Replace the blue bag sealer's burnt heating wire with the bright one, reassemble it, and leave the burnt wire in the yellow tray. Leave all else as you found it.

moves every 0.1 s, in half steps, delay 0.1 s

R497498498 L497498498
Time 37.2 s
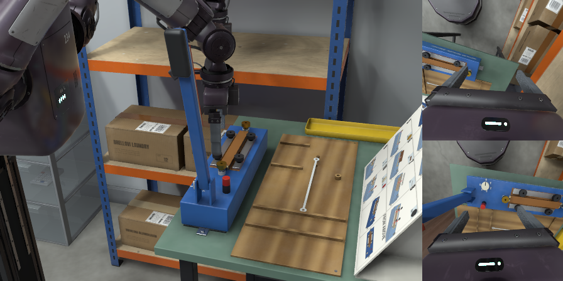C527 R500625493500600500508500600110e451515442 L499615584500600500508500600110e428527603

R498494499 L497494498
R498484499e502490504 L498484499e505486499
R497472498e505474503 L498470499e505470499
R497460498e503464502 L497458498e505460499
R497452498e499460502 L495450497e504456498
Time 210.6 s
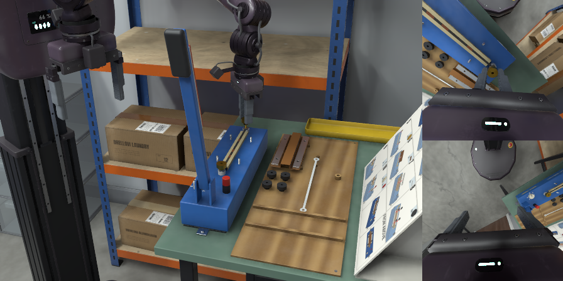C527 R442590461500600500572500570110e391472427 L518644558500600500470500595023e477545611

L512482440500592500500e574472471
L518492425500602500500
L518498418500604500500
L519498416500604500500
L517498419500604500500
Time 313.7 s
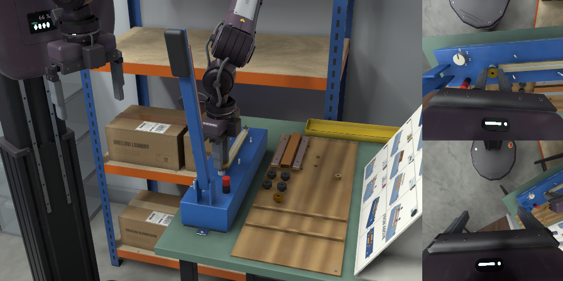C527 R442590460500600500572500570110e391472427 L501647503500600500546500589023e523548567

L497500501500616500500
L497500501500616500500
L497500501500616500500
L497500501500616500500e504492493
L497500501500616500500
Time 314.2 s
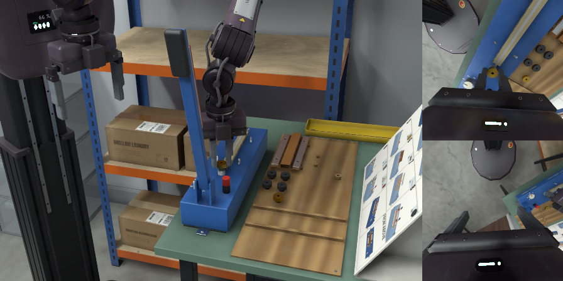C527 R442590460500600500572500570110e391472427 L501647503500600500600500504023e523547566

L497500501500616500500
L497500501500616500500
L497500501500616500500e503496495
L497500501500616500500
L497500501500616500500
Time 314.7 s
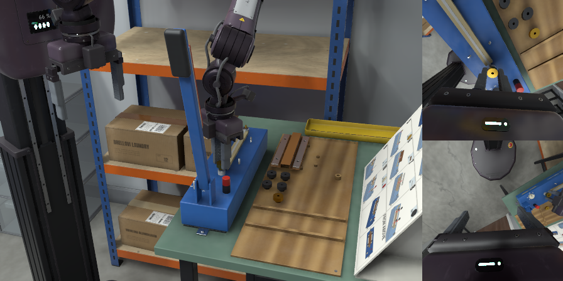C527 R442590460500600500572500570110e391472427 L501647503500600500547500412023e524545565

L497500501500616500500e506488494
L497500501500616500500
L497500501500616500500
L497500501500616500500
L497500501500616500500
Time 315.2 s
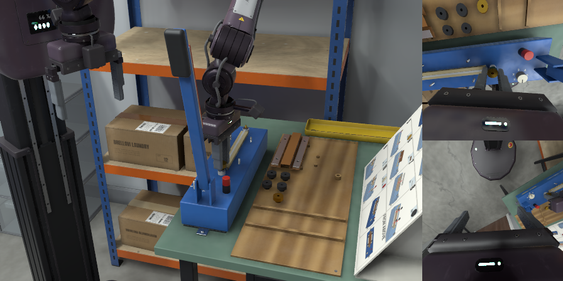C527 R442590460500600500572500570110e391472427 L501647503500600500441500419023e524544564

L497500501500616500500e505488491
L497500501500616500500
L497500501500616500500
L497500501500616500500
L497500501500618500500
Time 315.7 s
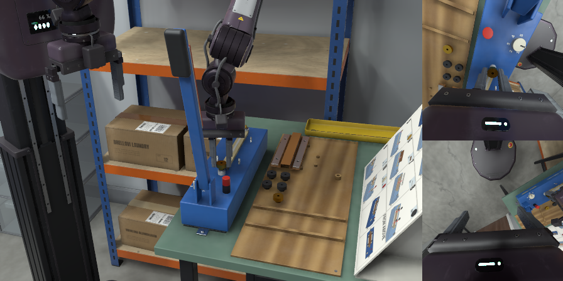C527 R442590460500600500572500570110e391472427 L501647503500600500402500518023e525542563

L497500501500616500500
L497500501500612500510e503490490
L497500501500594500500
L497500501500564500500
L497500501500510500500
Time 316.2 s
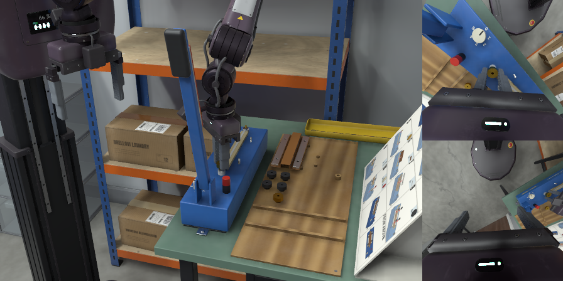C527 R442590460500600500572500570110e391472427 L501648503500600500467500594023e525540562

L497500501500458500500
L498498499500418500500
L498496499500394500500e498504499
L498498499500384500500
L498498499500384500500
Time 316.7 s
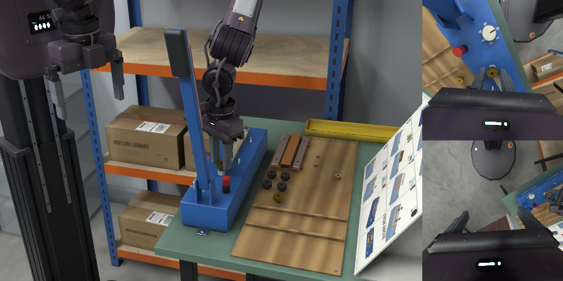C527 R442590461500600500572500570110e391472427 L501648503500600500429500570033e525541563

L497500501500384500500
L497498501501384498500e501504498
L497498501501384498500
L497498498500384500500
L497500501500384500500
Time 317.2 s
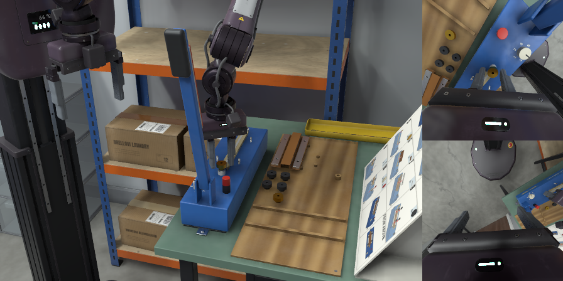C527 R442590461500600500572500570110e391472427 L501648503500600500406500466033e525543564

L497498501500384500500e498504499
L497498501500384500500
L497498501500384500500
L497500501501384498500
L497500501501384498500e500506496
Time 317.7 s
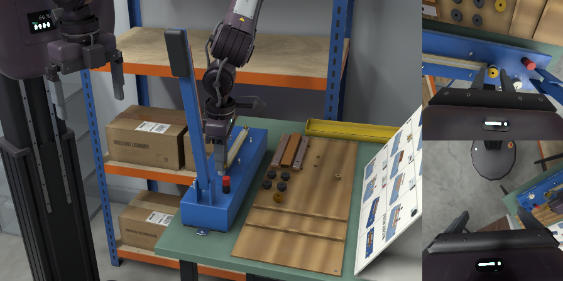C527 R442590460500600500572500570110e391472427 L501648503500600500490500401033e524545565

L498498499500384500500
L498498499500384500500
L497498501500384500500e499502497
L497498501500384500500
L496498500500384500500
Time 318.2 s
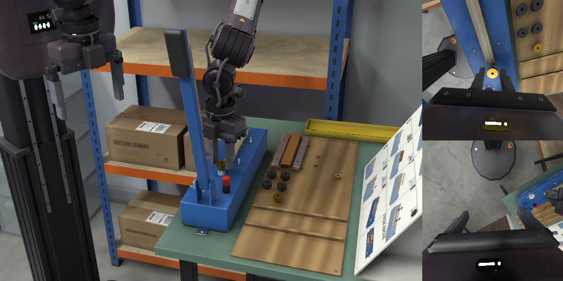C527 R442590460500600500572500570110e391472427 L501648503500600500585500448033e524546566

L497500501500384500500
L498498499500384500500
L497498501500384500480e499502497
L496498500500384500500
L497498498500392500500
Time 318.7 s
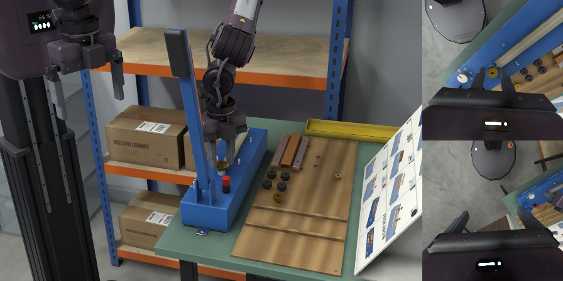C527 R442590460500600500572500570110e391472427 L501648503500600500584500554033e523547567

L497500501500434500500
L497500501500478500500
hold
L497500501500500500500
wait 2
L497500501500550500500
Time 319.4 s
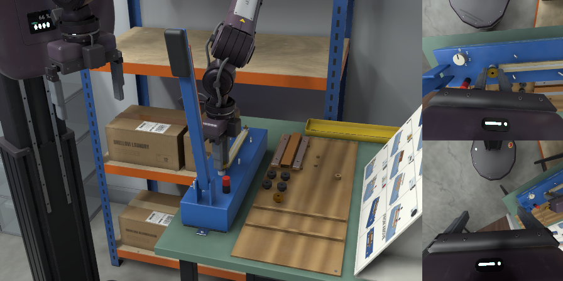C527 R442590460500600500572500570110e391472427 L501648503500600500546500589023e523548567

L497500501500600500500e504492493
L497500501500614500500
L497500501500616500500
L497500501500616500500
L497500501500616500500
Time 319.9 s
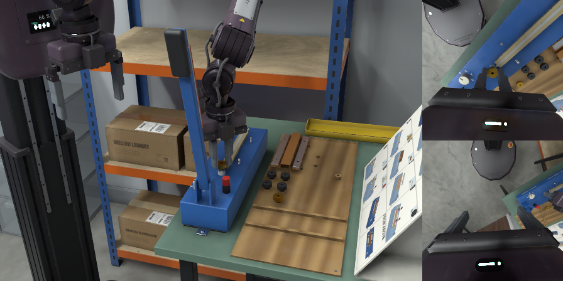C527 R442590460500600500572500570110e391472427 L501648503500600500596500527023e523547566

L497500501500618500500e505490491
L497500501500616500500
L497500501500616500500
L497500501500616500500
L497500501500616500500
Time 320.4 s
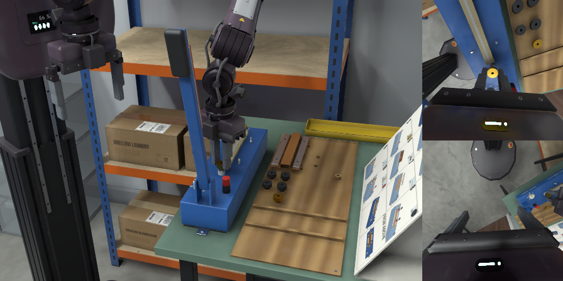C527 R442590460500600500572500570110e391472427 L501648503500600500566500425023e524545566

L497500501500616500500e504492493
L497500501500616500500
L497500501500616500500
L497500501500616500500
L497500501500618500500e504492493
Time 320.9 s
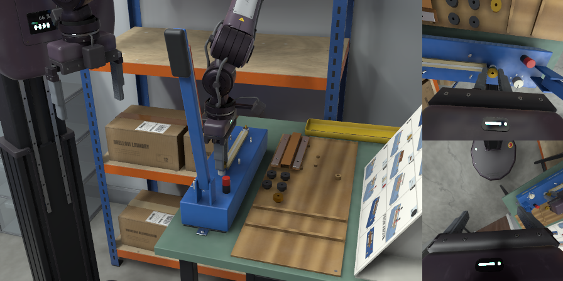C527 R442590460500600500572500570110e391472427 L501648503500600500461500408023e524544565

L497500501500616500500
L497500501500616500500
L497500501500616500500
L497500501500616500500e505488491
L497500501500616500500
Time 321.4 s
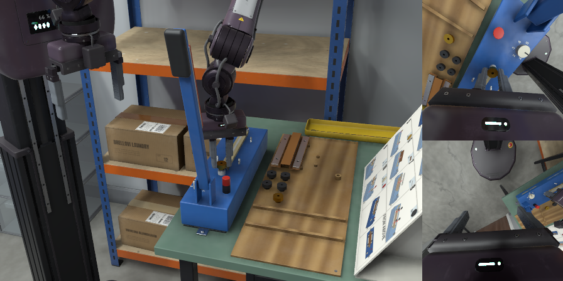C527 R442590460500600500572500570110e391472427 L501648503500600500400500495023e525543564

L497500501500616500500
L497500501500616500500
L497500501500612500510
L497500501500594500500
L497500501500564500500e502494492
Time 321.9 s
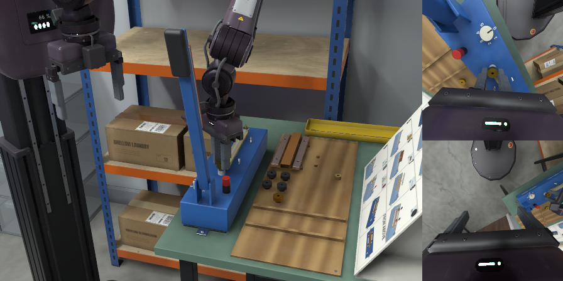C527 R442590460500600500572500570110e391472427 L501648503500600500452500588023e525541562

L497500501500510500500
L497500501500458500500
L497500501500418500500
L497500501500392500500e500504500
L498498499500382500500
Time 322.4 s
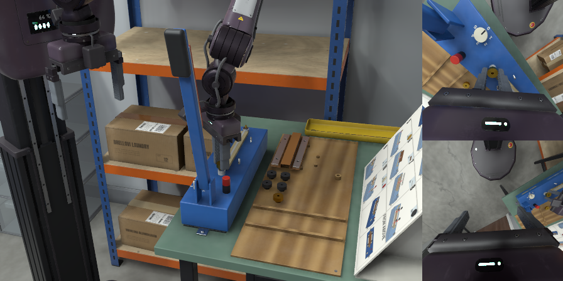C527 R442590460500600500572500570110e391472427 L501648503500600500446500584029e525541562

L499496497500382500500
L498498499500384500500
L497500501500386500500
L497500501501384498500e502504501
L497498501501384498500
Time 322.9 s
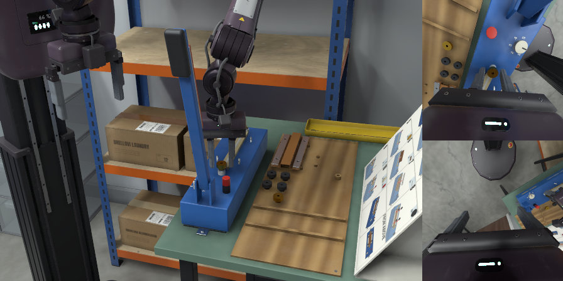C527 R442590460500600500572500570110e391472427 L501648503499600500401499488033e525543564

L497498498500384500500
L496498500500384500500
L497498501501384498500e501504498
L497498501501384498500
L497498501500384500500
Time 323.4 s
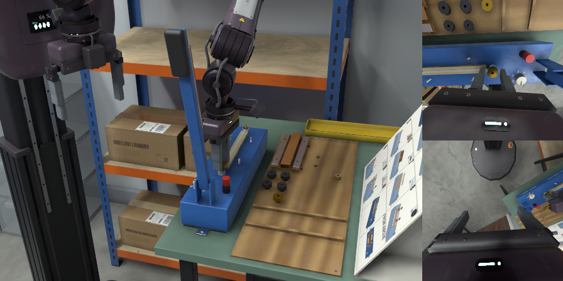C527 R442590460500600500572500570110e391472427 L501648503500600500468500405033e524544565

L497500501500384500500e500502500
L498500499500384500500
L498498499500384500500
L497498501501384498500
L497498501501384498500
